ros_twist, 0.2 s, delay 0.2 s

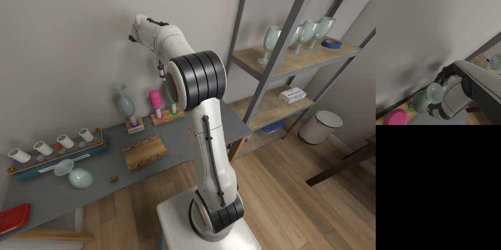R 730 -113 322, 1 -1 -100, 49 -87 1, 71, tips 22 19 177, 34 111 178, 9 112 178, -14 60 80, -31 60 72. Base. Camera 12 123 763, 58 -28 -76, -44 -90 0

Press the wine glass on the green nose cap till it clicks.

twist: {linear: {x: 0.001, y: 0.000, z: 0.018}, angular: {x: 0.00, y: 0.00, z: 0.00}}
gripper: {position: 0.083}
thumb: {thumb_x: 0.000, thumb_y: -0.021, thumb_z: 0.000}
index: {index_x: 0.000, index_y: 0.029, index_z: 0.000}
middle: {middle_x: 0.000, middle_y: 0.024, middle_z: 0.000}
ring: {ring_x: 0.001, ring_y: -0.002, ring_z: 0.018}
little: {little_x: 0.000, little_y: -0.010, little_z: 0.015}
cmd_vel: {linear: {x: 0.000, y: 0.000}, angular: {z: 0.00}}
